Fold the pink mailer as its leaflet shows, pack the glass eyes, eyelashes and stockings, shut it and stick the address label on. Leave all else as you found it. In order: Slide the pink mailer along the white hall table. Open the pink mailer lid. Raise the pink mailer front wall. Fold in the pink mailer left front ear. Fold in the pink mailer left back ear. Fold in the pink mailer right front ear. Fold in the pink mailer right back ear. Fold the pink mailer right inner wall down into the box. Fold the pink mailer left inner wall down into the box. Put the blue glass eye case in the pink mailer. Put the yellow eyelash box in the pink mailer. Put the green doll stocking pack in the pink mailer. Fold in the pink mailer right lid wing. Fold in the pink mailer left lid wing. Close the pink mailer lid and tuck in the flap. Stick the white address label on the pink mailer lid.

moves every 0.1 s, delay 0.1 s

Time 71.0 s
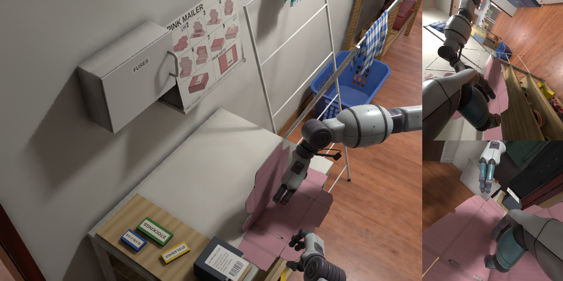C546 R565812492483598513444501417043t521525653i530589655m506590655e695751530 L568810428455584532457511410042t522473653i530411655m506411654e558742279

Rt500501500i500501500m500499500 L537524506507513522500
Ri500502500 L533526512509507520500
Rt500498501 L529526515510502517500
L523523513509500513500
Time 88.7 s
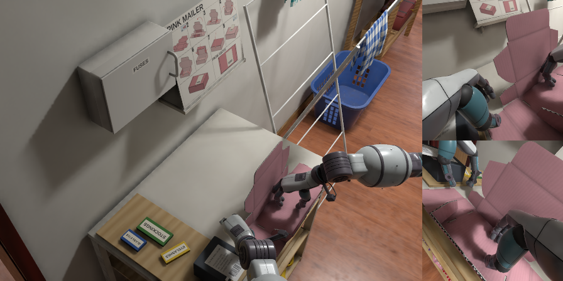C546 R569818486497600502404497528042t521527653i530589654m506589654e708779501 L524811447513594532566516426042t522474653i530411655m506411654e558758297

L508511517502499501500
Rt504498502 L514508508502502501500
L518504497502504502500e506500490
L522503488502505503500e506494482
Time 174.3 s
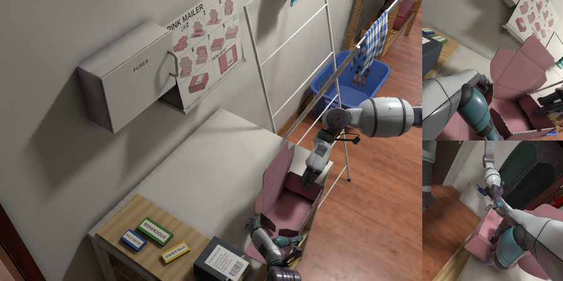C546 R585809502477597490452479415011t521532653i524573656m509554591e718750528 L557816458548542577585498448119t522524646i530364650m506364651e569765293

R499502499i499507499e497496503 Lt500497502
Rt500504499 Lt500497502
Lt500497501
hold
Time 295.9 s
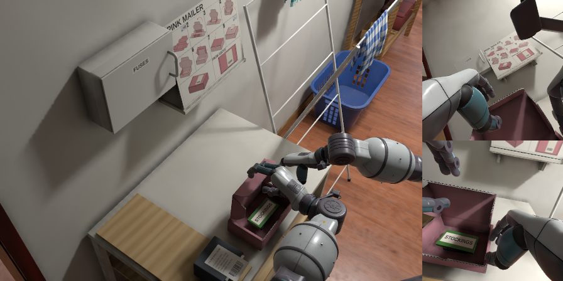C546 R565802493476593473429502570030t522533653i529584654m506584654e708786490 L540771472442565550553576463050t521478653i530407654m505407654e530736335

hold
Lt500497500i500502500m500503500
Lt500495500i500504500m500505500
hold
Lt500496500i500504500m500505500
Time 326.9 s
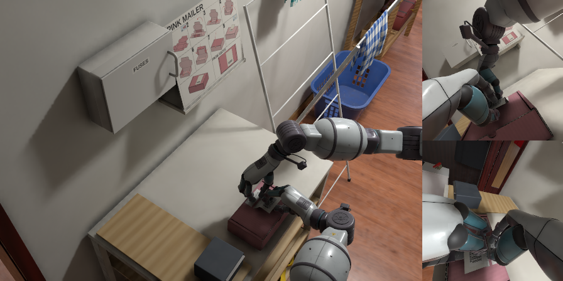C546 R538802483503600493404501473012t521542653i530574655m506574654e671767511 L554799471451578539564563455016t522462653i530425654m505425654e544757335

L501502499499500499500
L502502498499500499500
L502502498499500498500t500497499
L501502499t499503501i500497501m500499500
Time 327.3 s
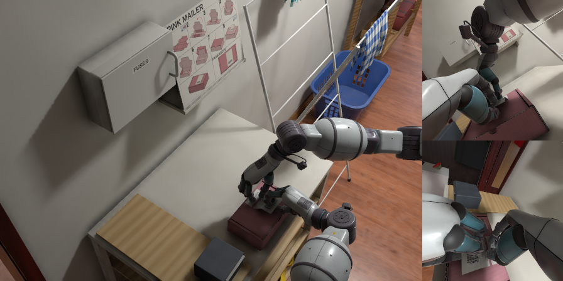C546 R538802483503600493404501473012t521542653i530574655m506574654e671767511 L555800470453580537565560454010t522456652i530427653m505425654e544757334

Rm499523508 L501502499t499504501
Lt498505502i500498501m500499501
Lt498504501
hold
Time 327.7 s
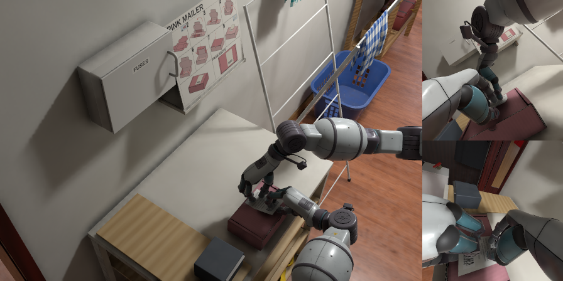C546 R538802483503600493404501473012t521542653i530574655m506574654e671767511 L556800469454581537566559453013t522458653i530425654m505424654e545758334

hold
L501501499
L502501498t500499500e498498500
Rm499524507 L504501497
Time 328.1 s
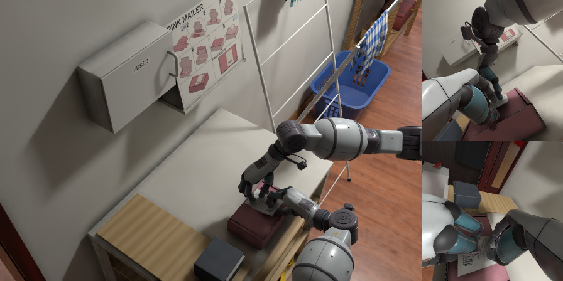C546 R538802483503600493404501473012t521542653i530574655m506574654e671767511 L557800468454581537566559453016t521461654i530425655m505424655e545758334

L505501496
L505502496499501499500
L503501498
L500501500500500500500
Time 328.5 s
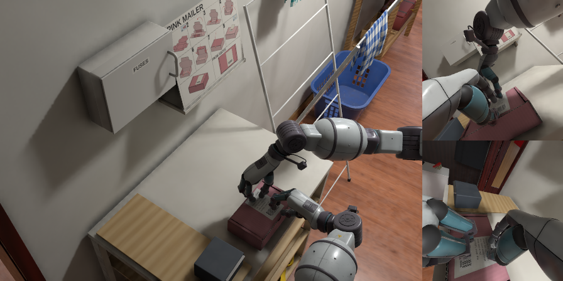C546 R538802483503600493404501473012t521542653i530574655m506575654e671767511 L559800466454581537566559453015t521460654i530425655m505424655e545758333

hold
Rm500523508
hold
hold
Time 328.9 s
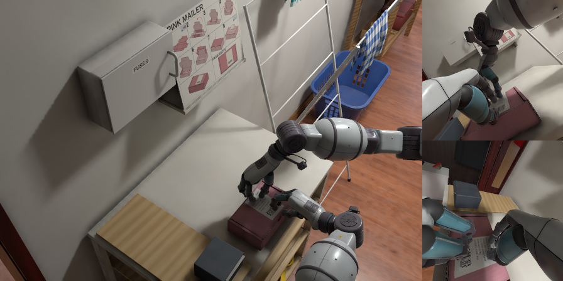C546 R538802483503600493404501473012t521542653i530574655m506575654e671767511 L560800466454581537566559453015t521460654i530425655m505424655e545758333

hold
Rm499522509
L498502501
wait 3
L496502494
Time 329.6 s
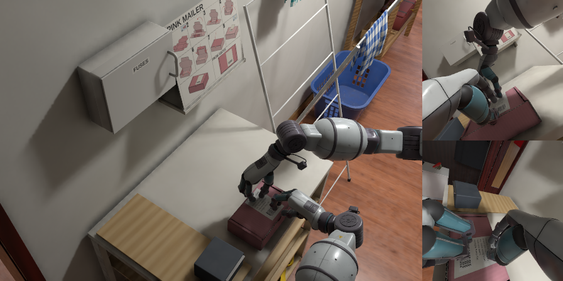C546 R538802483503600493404501473012t521542653i530574655m506574655e671767511 L560800466454581537566559453015t521460654i530425655m505424655e545758333

L493503487499499500500
L490505480498499501500e497493482
Rm499523508 L488506477498499501500e496491479
L486508478e497490478
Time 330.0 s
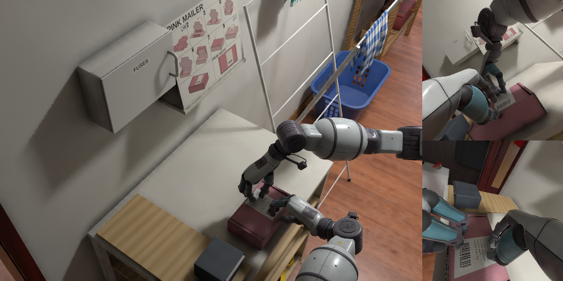C546 R538802483503600493404501473012t521542653i530574655m506574655e671767511 L557801459453581535565559453015t521460654i530425655m505424655e545756328

L485510482e498492480
L486511487e499494485
L489513492e500497490
R500514500500500500500 L492511498e501499496
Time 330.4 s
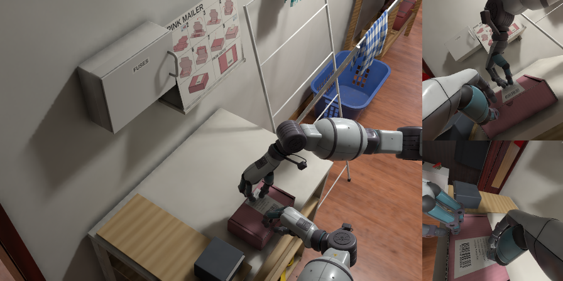C546 R538802483503600493404501473012t521542653i530574655m506574655e671767511 L552804452452581534566559453015t521460654i530425655m505424655e544753319

R500513501503499503500 L495509500e501501499
R501512500503499504500 L497506501e501501500
R502512500501500502500m498522507 Lt501499499e501500500
R505511497500500500500
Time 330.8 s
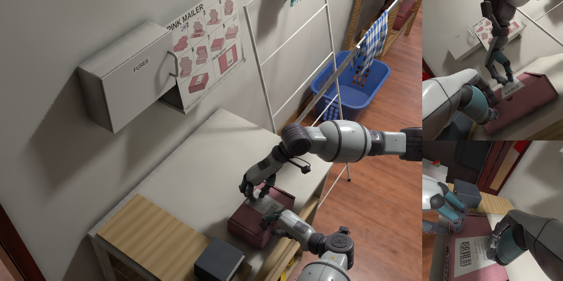C546 R539802483497600498404496473012t521542653i530574655m506576656e674768511 L551807451452581535565559453015t521460654i530425655m506425654e544753318

R509512493
R513512489m499518505
R515512486m500513505
R516513486m501507503 Lm501500500
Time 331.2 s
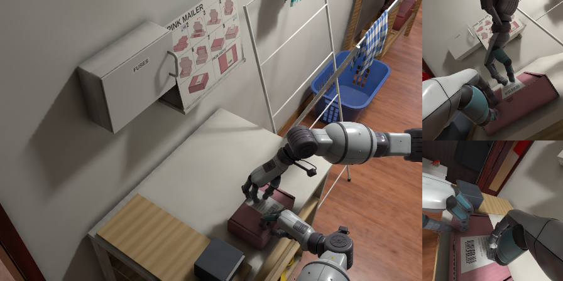C546 R542801480495600499404494473018t521542653i530574655m504587658e678769511 L550807452452581534566559453015t521461653i530425655m506425654e544752318

R516514487m502501502 Lt500498500
R517514487m503497501
R517514487m503494500 Lt500497500
R516513489m502491500 Lm500500501
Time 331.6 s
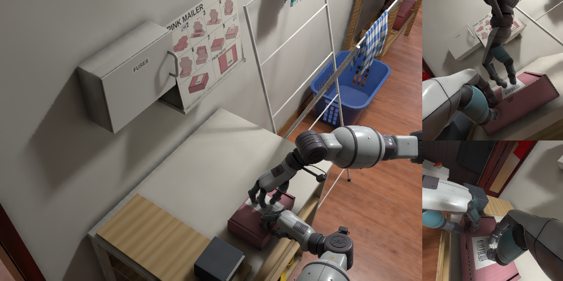C546 R548802475493600499404493473021t521542653i530574655m505592660e684771510 L550807451452581534566559453015t521460653i530425655m506425654e544752318

R514513490m502488499
Rm501485497
R505512498m501485497 Lm499500500
Rm501487496
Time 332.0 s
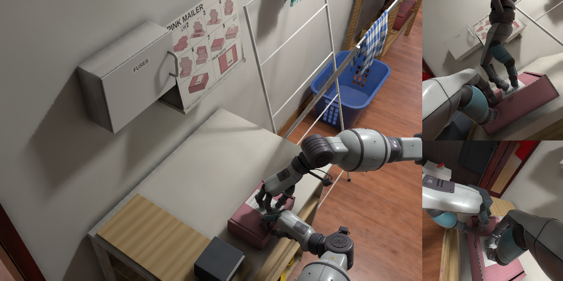C546 R552802472494600499404494473015t521542653i530574655m506581657e687772510 L551807451452581534566559453015t521460654i530425655m506424655e544753318

Rm500491497 Lt500497499
Rt500498500i500501500m500496498
Rt500492501i500505500m500504499
R500508500500499499500t500486501i500509500m500511500
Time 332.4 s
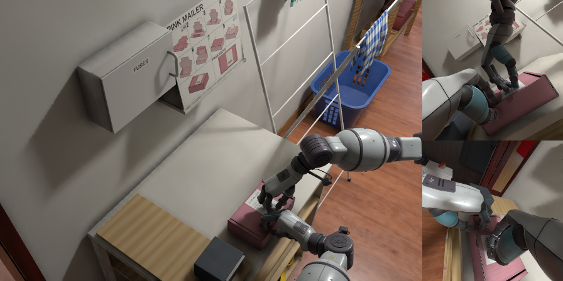C546 R553803472496600498404496473007t521544652i530575655m506570653e687772510 L551807451452581534566559453014t521460653i530425655m505424654e544753318

R500509500t500480501i500514500m499514501
R501509500500499499500t500479501i500514500m499511501 Lt501497499
R502509500500499499500t500480501i500511500m499507501
R501509500500498499500t500484501i499507500m500506501 Lm501501500
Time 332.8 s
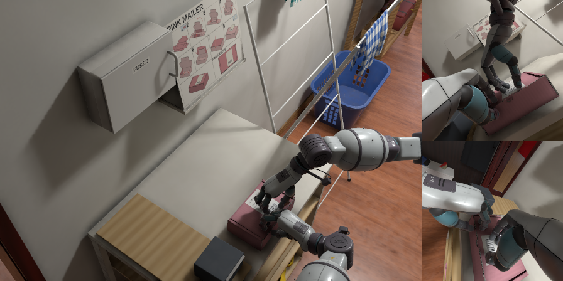C546 R552803472497600498404497471033t522531652i530587654m506582653e686771510 L551807451452581534566559453015t521460653i530425655m505424654e544752318

R499509501500496499500m500506502
R496509503500494499500t500503500i500501500m500502501
R492510507500489499500t500516498i500493499m500498500 L499502501
R489509510501485499500t500527495i500487498m500495499
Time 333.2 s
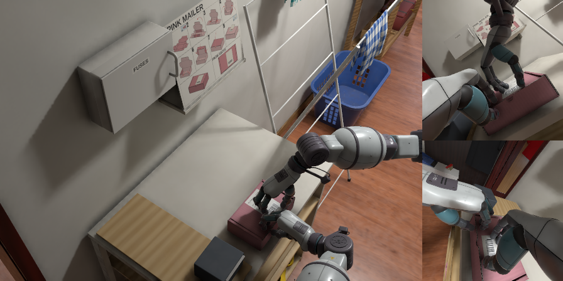C546 R552803472498600499407498464043t524523653i529590654m506583653e684770511 L550807451452581534566559453014t522459653i530425655m506424655e544752318

R486509512501483500500t500529494i500485498m500495499
R485509511500482500500t500517496i500491499m500498500
R486507512501482499500t498483505i500509504m500510504
R487506512501482499500i500515505m500514505 Lm499501500
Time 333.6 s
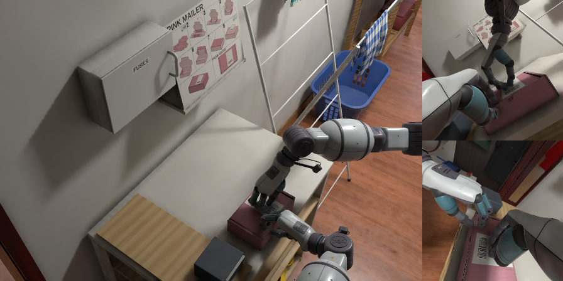C546 R546804476498600499419498441002t524552647i530573651m506575650e676765515 L550807451452581534566559453013t522459653i530425655m506424655e544753318

R486507512501482498500t498481505i500518505m500515505 Lm499502500
R486510512501482498500t497487502i500514502m500511503
R485510512501482499500t497490501i500512502m500509503 Lt500499500
R486511511501483499500t496492500
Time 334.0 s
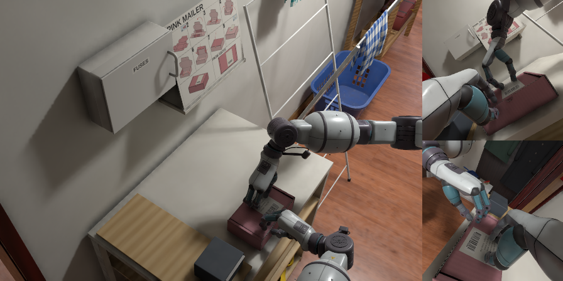C546 R540802480499600500438499421036t523531653i530588655m506587654e665760516 L551807451452581535565559453013t522458653i530425655m505424655e544752318

R489511508502487498500m499506502
R493512507502492498500t496497500i499503500m499505502
Ri498501500m499504502 Lt499500500m501502499
R497513504t500503500i498498499m499503502
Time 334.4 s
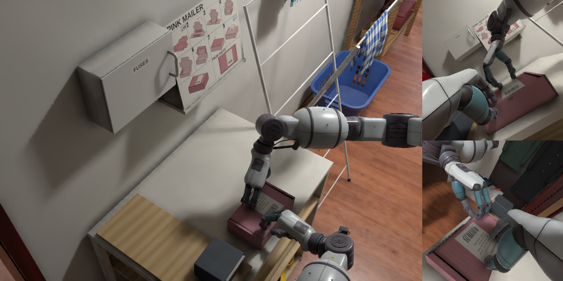C546 R537802482499600500453500412046t521525653i531593656m506590655e656756516 L551807451452581535565559453013t522458653i530425655m505424655e544753318

R498513503t499504500i499497499m499502502
Rt499505500i499496499m499502502
Ri500496500m499501502 Lt500501501m500503499
Rt499506500i500496500
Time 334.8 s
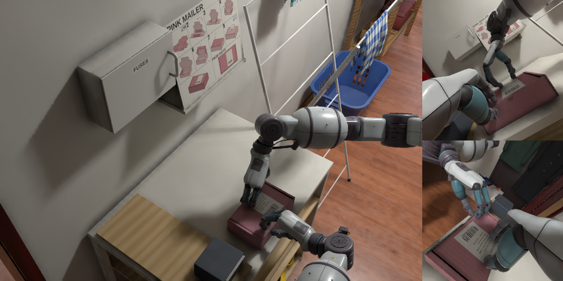C546 R537802483499600501453501412043t522526654i529590655m506589655e656756516 L551807451452581535565559453013t521458653i530425655m506424655e544753318

R500512502i501497500m499500502 L499501500t500503500i500498500m500501499
R500505502500502499500t499506499i501497499 L501495497t500505500i500495500m500497499
R500497503500504499500t499506499m499500501 L503487493t500508500i500492500m500492499
R501484504500507499500m500500501 L503479489499501499500i500494500m500492500
R504472505499510500500t500499500m500498499 L502474484498503498500m500495501e491479482
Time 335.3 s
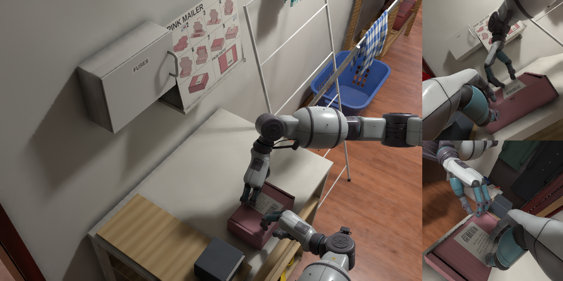C546 R537802483500600501451501413035t521532653i530586654m505589656e657756516 L551805450453581534566559453023t521464654i530420655m506421654e544752316

R511472508499513501500t501497500m501498499 L495472476496506496500e487463470
R518481513499516502500 L488472469493510494500e486449456
R526485520498520503500 L482467464491513492500e489435444
R532488526497524503500 L481466462491514491500e496430441
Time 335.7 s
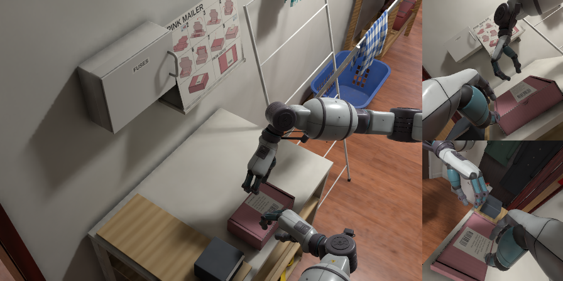C546 R540791486498600500438499422035t521531653i530586654m506587655e665754521 L550794442458584534564554446030t521467654i530417655m506416655e539737303

R537486531497527503500 L485471470493512493500e502442453
R540487532497528504500 L491482480495508495500
R538488531498528504500 L495493491
R534488529498525503500
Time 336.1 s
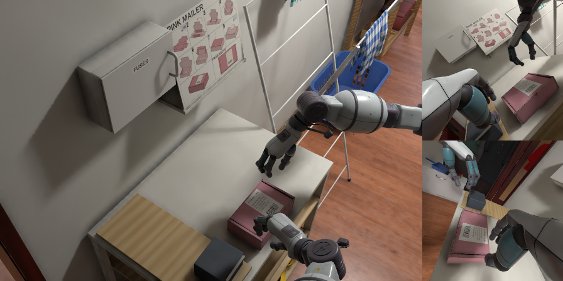C546 R556783499492600498411492455036t521530653i530586654m506587655e691755527 L544781427473592529557539428030t521467654i530417655m506416655e539713284

R524491521498519502500
R515496513499512501500
R507499506
R502501501500501500500
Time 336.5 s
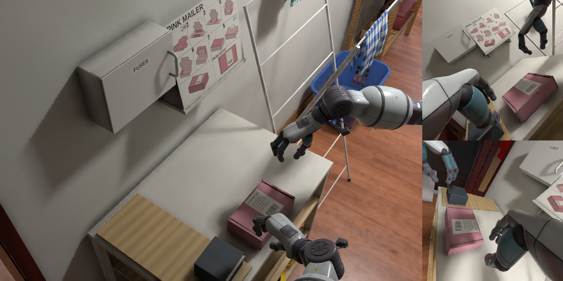C546 R566779509487599498402487483036t521530653i530586654m506587655e709753528 L543780426474592529557539427030t521467654i530417655m506416655e540712283

hold
hold
hold
hold
R500501500 L501500499
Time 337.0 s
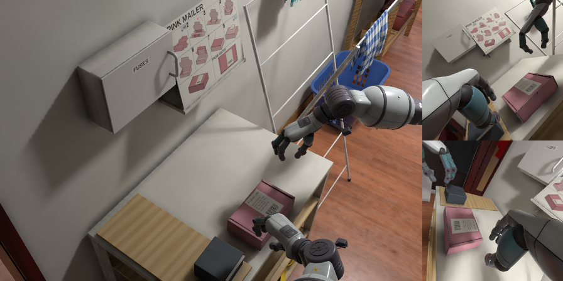C546 R567779509487599498402487484036t521530653i530586654m506587655e709753528 L543780426474592529557539427030t521467654i530417655m506416655e539712283

L502500499
hold
hold
hold
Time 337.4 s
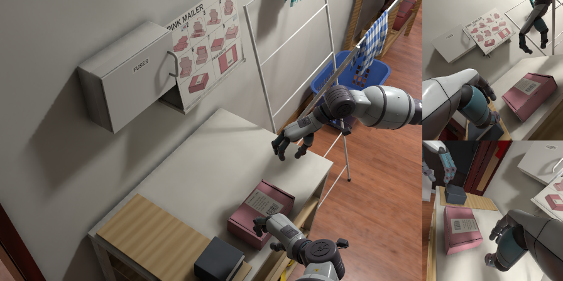C546 R567779509487599498402487484036t521530653i530586654m506587655e709753528 L544780426474592529557539427030t521467654i530417655m506416655e540712283

hold
L500501499
hold
hold
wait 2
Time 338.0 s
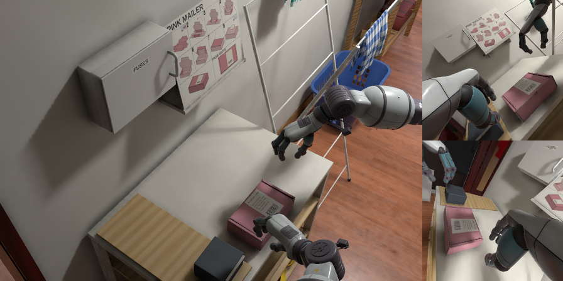C546 R567779509487599498402487484036t521530653i530586654m506587655e709753528 L544780426474592529557539427030t521467654i530417655m506416655e540712282

hold
hold
hold
hold
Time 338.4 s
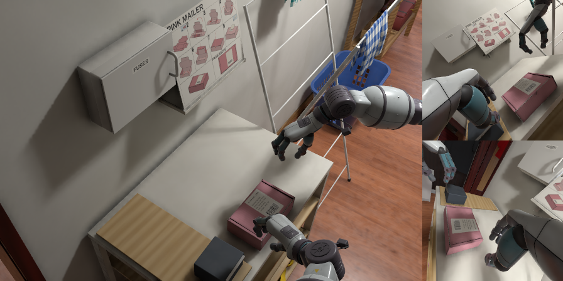C546 R567779509487599498402487484036t521530653i530586654m506587655e709753528 L544780426474592529557539427030t521467654i530417655m506416655e540712282

hold
hold
hold
hold
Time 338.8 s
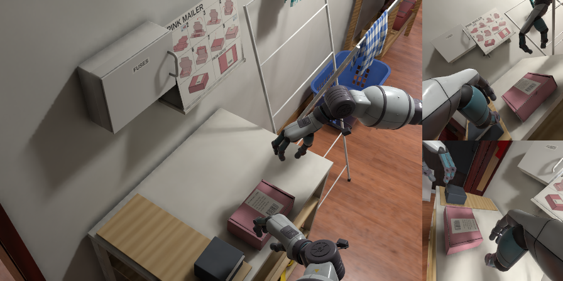C546 R567779509487599498402487484036t521530653i530586654m506587655e709753528 L544780426474592529557539427030t521467654i530417655m506416655e540712282

done
